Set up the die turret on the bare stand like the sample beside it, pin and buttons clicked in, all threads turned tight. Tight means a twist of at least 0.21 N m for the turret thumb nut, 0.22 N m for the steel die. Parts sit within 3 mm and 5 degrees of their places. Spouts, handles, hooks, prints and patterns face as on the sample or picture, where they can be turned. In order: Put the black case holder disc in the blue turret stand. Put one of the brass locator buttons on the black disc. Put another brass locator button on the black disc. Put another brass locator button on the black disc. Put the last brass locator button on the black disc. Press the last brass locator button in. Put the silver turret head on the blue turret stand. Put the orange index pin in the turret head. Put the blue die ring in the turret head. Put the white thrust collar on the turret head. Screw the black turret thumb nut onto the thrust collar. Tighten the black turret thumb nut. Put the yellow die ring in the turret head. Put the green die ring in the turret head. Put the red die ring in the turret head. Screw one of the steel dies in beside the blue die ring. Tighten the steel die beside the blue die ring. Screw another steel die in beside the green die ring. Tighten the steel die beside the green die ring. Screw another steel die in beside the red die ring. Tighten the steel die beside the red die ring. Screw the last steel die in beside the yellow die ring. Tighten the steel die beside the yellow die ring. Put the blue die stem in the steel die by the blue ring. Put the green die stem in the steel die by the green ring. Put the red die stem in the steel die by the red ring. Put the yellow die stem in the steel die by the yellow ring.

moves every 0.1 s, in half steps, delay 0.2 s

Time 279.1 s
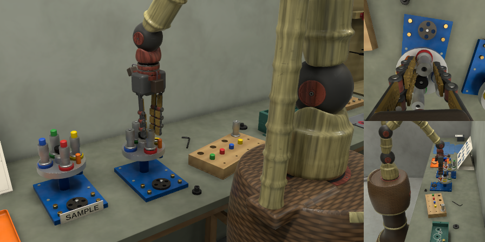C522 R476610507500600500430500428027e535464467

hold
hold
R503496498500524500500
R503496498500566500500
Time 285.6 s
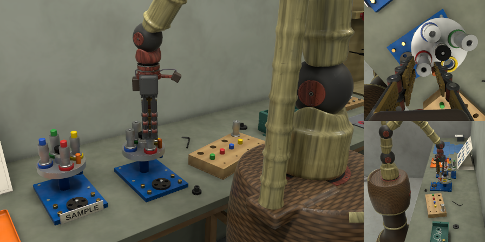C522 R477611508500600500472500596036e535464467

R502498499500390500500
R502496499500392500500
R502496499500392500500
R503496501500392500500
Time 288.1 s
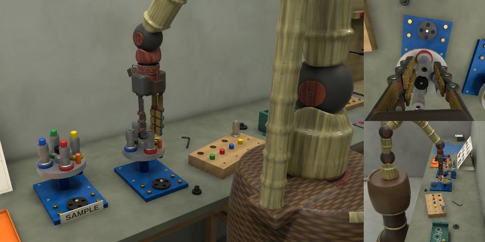C522 R477611507500600500430500429031e535464467

hold
hold
hold
hold
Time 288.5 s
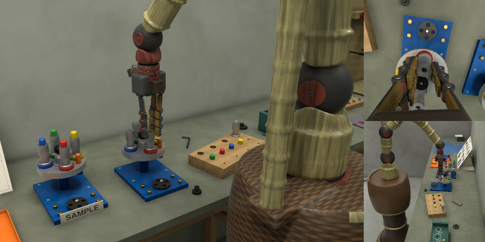C522 R477611507500600500430500429026e535464467

R502496499500506500500
R503496501500544500500
R503496501500584500500
R503496501500604500500
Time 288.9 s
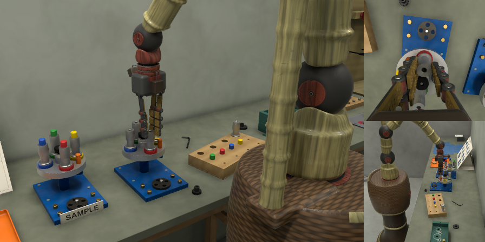C522 R477611507500600500426500432026e535464467

R503496501500608500500
R503496501500608500500
R504496500500608500500
R504496500500608500500
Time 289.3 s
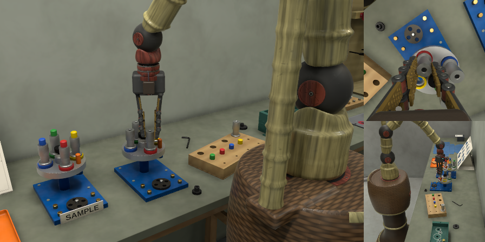C522 R477611507500600500400500501026e535464467

R504496500502610499500
R504496500502610499500
R504496500500608500500
R506496498500608500500
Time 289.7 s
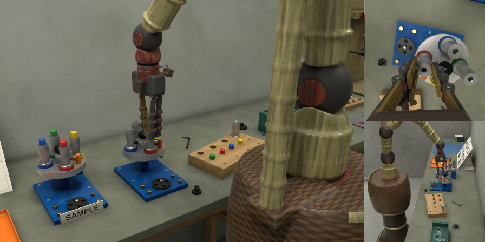C522 R476611507500600500431500572026e535464467

R506496498500608500500
R506496498500608500500
R506496498500608500500
R506496498500608500500
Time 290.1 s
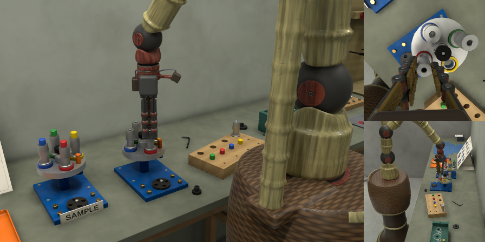C522 R476611508500600500512500599026e535464467

R505496497500608500500
R505496497502608499500
R505496497500610500500
R505496497500610500500
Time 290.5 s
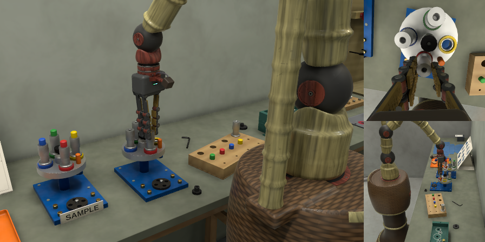C522 R477611508500600500579500561026e535464467

R505496497500608500500
R505496497500608500500
R502496496500608500500
R502496496500608500500
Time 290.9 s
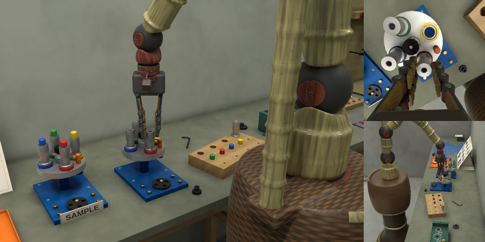C522 R477611508500600500599500486026e535464467

R502496496500608500500
R502496496500608500500
R502496496500608500500
R503496498500608500500
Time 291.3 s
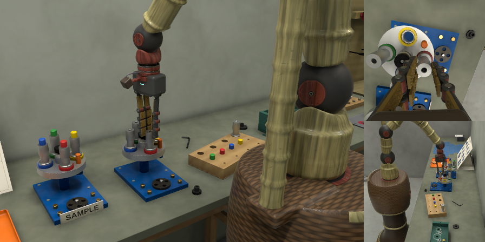C522 R477611507500600500567500426026e535464467

R502496499500610500500
R502496499500610500500
R502496499501602502500
R502496499501564502500
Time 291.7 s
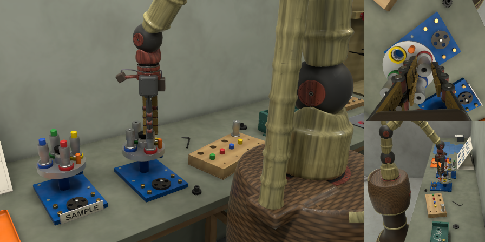C522 R477611507501600499484500401026e535464467

hold
R502496499500504500500
hold
hold
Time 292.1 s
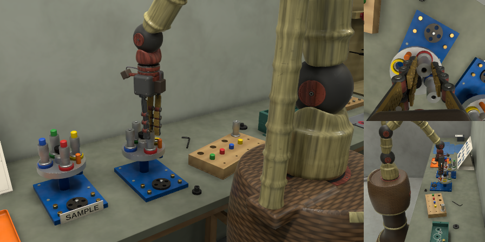C522 R477611507500600500457500410026e535464467

R502496499500500500510
hold
hold
hold
hold
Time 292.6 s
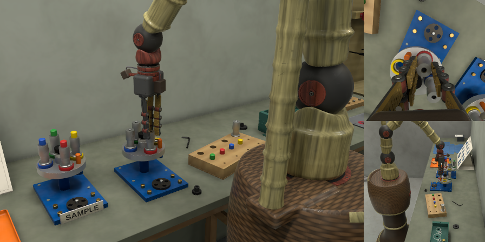C522 R477611507500600500456500410030e535464467

hold
R504496500500492500500
R504496500500456500500
R504498500500418500500
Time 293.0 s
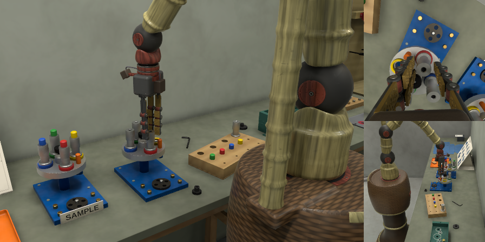C522 R477611507500600500458500409036e535464467

R503498498500398500500
R503498498500394500500
R503496501500394500500
R503496501498394501500
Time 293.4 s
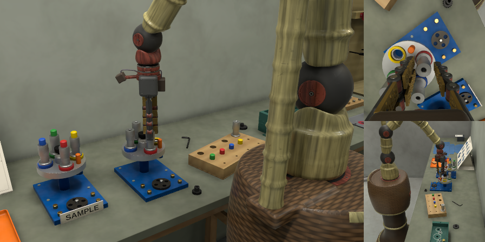C522 R477611507501600500524500403036e535464467

R503496501498394501500
R504496500500394500500
R504496500500394500500
R503498498500394500500
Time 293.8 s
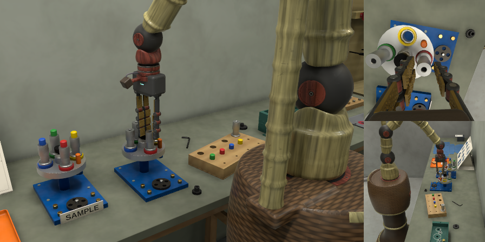C522 R477611507500600499580499440036e535464468

R503498501500394500500
R503496501500394500500
R503496501500394500500
R503496501500394500500
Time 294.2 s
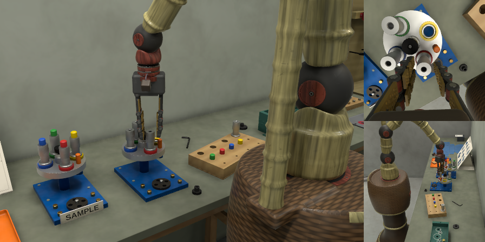C522 R477611507501600500597500523036e535464467

R502498499500394500500
R502496499500394500500
R504496500500394500500
R504496500500394500500
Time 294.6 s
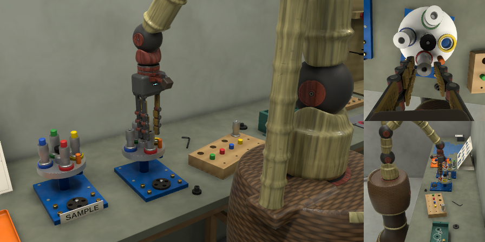C522 R477611507500600500561500579036e535464467

R503498501500394500500
R502498499500394500500
R502496499500394500500
R502496499500394500500
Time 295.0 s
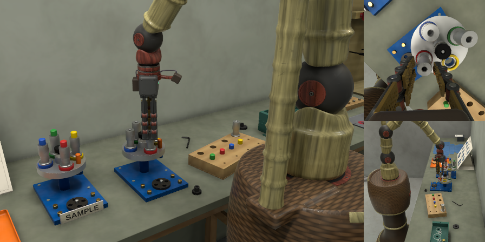C522 R477611507500600500479500598036e535464467

R503496501500394500500
R503498501500394500500
R502496499500394500500
R502496499500402500500
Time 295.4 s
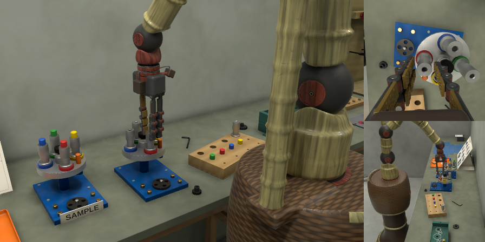C522 R477611507500600500422500563036e535464467

R503496498500438500500
R504498500500476500500
hold
hold
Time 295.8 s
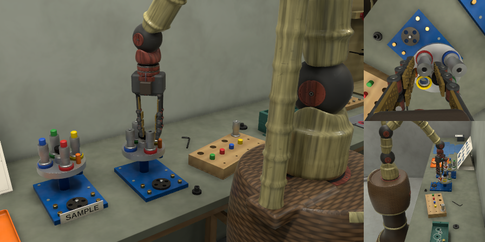C522 R477611507500600500401500510036e535464467

R502496499500500500464
hold
hold
hold
hold
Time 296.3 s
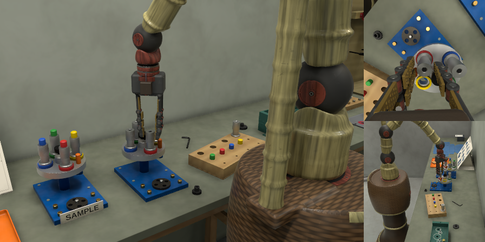C522 R477611507501600500401501510035e535464467

hold
hold
hold
R504496500501508502500
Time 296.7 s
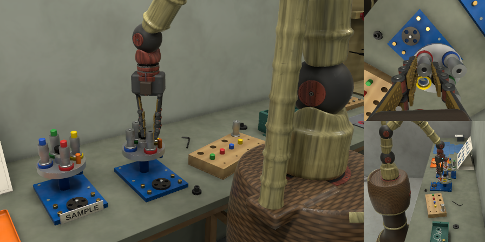C522 R477611507501600500401501510027e535464467

R504496500501542502500
R504496500500578500500
R504496500500596500500
R504496500500600500500
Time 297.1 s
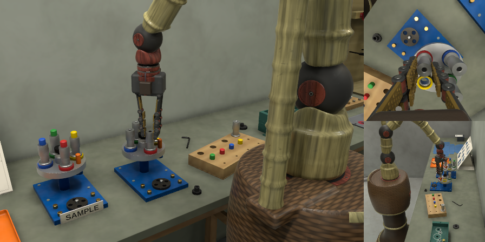C522 R477611507500600500405500530026e535464467

R504496500500600500500
R504496500500600500500
R504496500500600500500
R504496500500602500500
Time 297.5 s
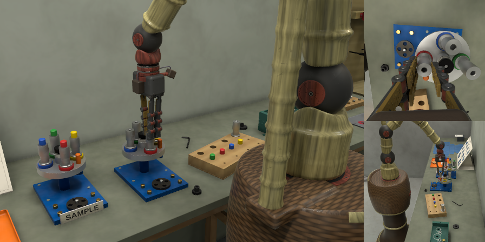C522 R477611507500600500449500586026e535464467

R504496500501602502500
R506496498501600502500
R506496498500600500500
R506496498500600500500
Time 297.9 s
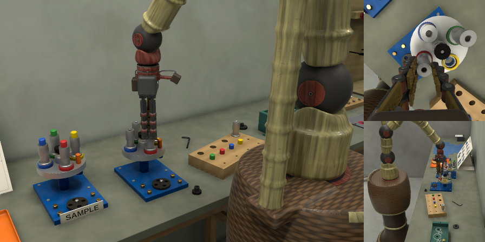C522 R477611507500600500520500598026e535464467

R505496497500600500500
R503496498500602500500
R503496498500604500500
R503496501500596500500
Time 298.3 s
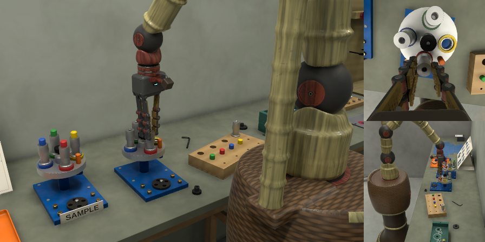C522 R477611507500600500580500560027e535464467

R503498498500560500500
R504498500500524500500
hold
hold
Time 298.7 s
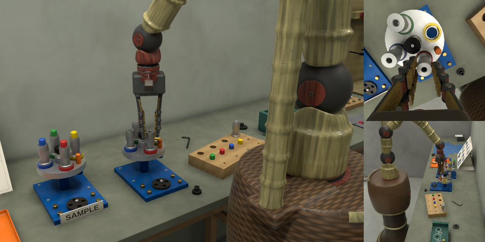C522 R477611507501600500599499510027e535464467

R503498498498510501500
R503498498500516500500
R503496498500512500500
hold
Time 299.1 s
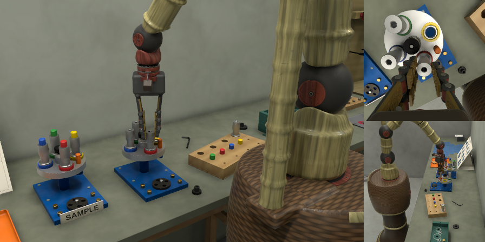C522 R477611507500600500600500506026e535464467

hold
R503496498500502500512
hold
hold
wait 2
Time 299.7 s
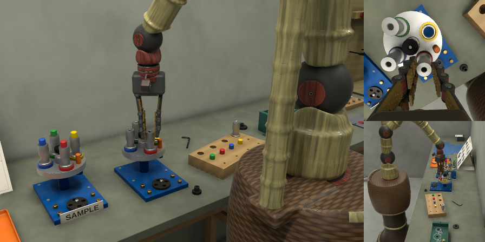C522 R477611507500600500600500502026e535464467

hold
hold
hold
R503492501
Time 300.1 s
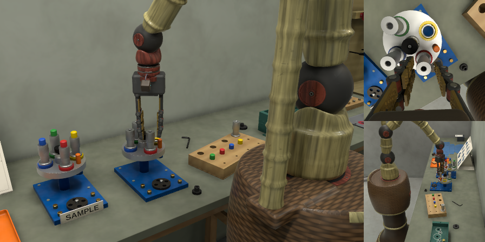C522 R477611507500600500600500502038e535464467

R503480501
R506466501500494500500
R507454503500484500500
R514450510500474500500
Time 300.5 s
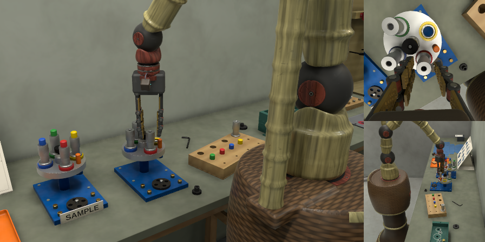C522 R477609507501600500600499502038e537463466

R524456520500468500500
R538468530499464498500
R547476541500464500500
R558484551500464500500
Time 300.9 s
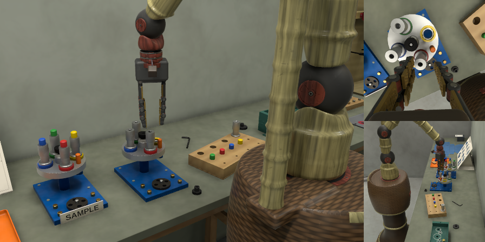C522 R480600510500600500598500522038e543459464

R571490560500464500500
R579498566500464500500
R581504569502466499500
R582508571501466497500
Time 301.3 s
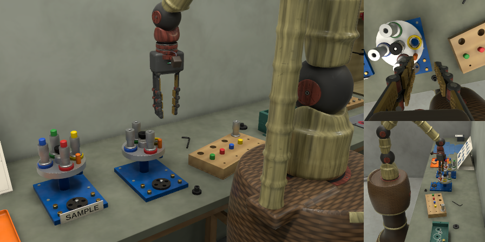C522 R491598520500600500590500544038e547458466

R584510573501468497500
R584512573502470499500
R584514573502470499500
R584514570502468499500
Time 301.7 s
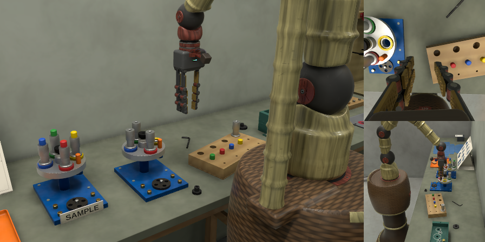C522 R510600537500600499574501567038e553459475

R582512571502468499500
R582514571503468498500
R584518573503468498500
R581522569502466499500
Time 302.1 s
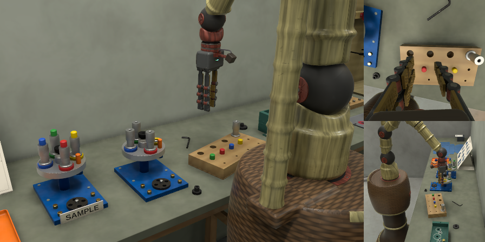C522 R527603552499600499557501582038e558462484

R575526566502464499500
R567530557502462499500
R557534549503462498500
R545538538503464498500
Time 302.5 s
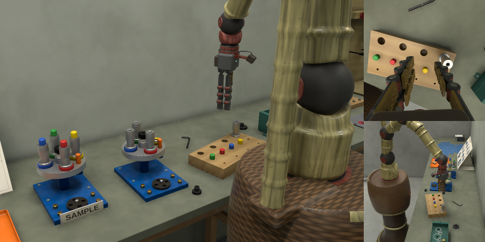C522 R543609567499600499534501594038e563468495

R530542526502464499500
R518540514502468499500
R509532506502478499500
R503520501502488499500
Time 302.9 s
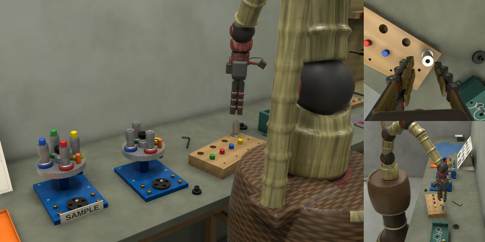C522 R552617575499600499508501600038e565474503

R499506498
hold
hold
hold
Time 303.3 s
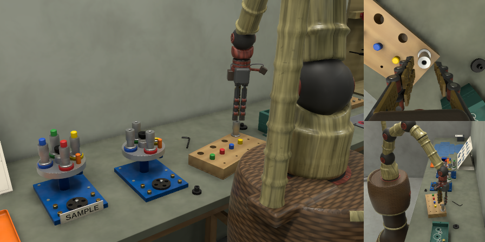C522 R553621575500600500500500600038e565475505

hold
hold
R497498495
R495498496
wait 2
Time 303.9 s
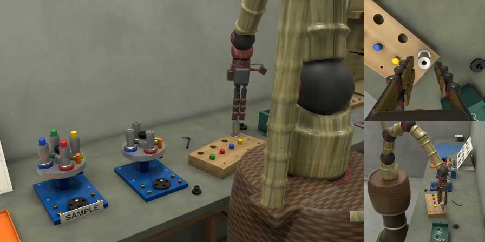C522 R552622575500600500500500600038e564475505

hold
R501504497
R502512499
R502522499
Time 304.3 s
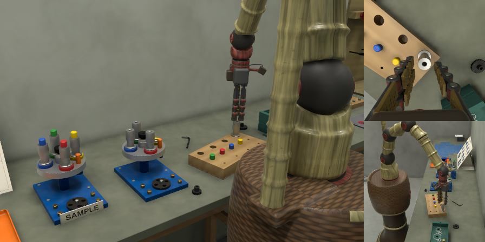C522 R552622575500600500500500600038e564475505

R499526498
R500524496
R501516497
R501506497
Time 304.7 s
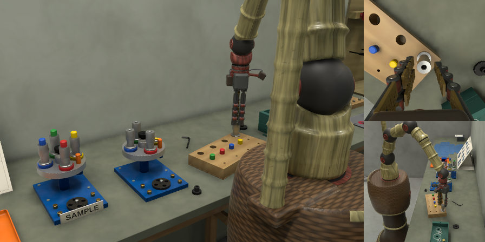C522 R552628576500600499500501600038e564479508

hold
hold
hold
hold
R499498498500498500462
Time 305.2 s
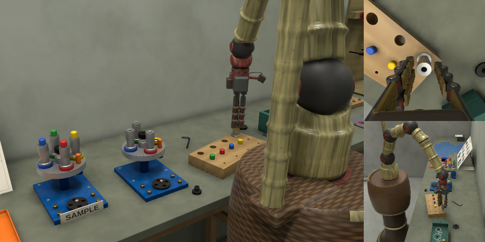C522 R552629575500600500500500600038e564479509

hold
hold
hold
hold
hold
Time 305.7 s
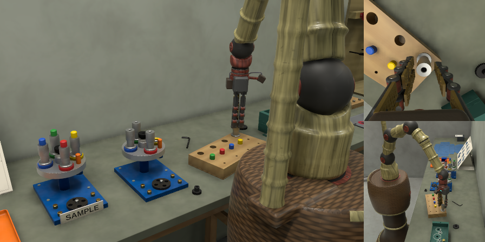C522 R552629576500600500499500600038e564480509

hold
hold
hold
hold
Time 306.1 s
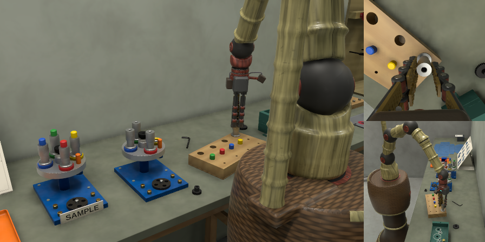C522 R552629576500600500499500600027e564480509

R501490497
R501478497
R499460498
R498444497
